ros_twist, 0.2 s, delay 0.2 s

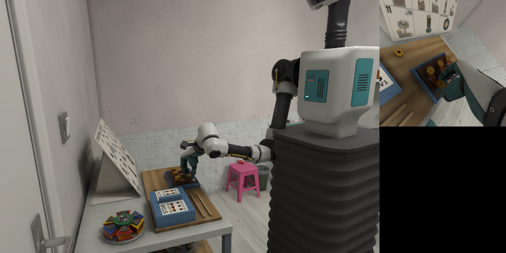R 422 -301 60, 1 1 -100, 20 -98 -1, 18, tips 15 30 124, 24 63 125, 6 62 125, -10 42 56, -22 42 51. Base. Camera 832 555 493, -43 -88 -23, -90 44 -3

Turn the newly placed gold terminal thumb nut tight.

twist: {linear: {x: 0.005, y: 0.000, z: -0.001}, angular: {x: -0.01, y: -0.02, z: -0.18}}
gripper: {position: 0.017}
thumb: {thumb_x: -0.002, thumb_y: -0.040, thumb_z: 0.010}
index: {index_x: 0.005, index_y: 0.020, index_z: 0.005}
middle: {middle_x: 0.000, middle_y: 0.016, middle_z: 0.005}
ring: {ring_x: 0.000, ring_y: -0.009, ring_z: 0.000}
little: {little_x: 0.000, little_y: 0.000, little_z: 0.000}
cmd_vel: {linear: {x: 0.000, y: 0.000}, angular: {z: 0.00}}
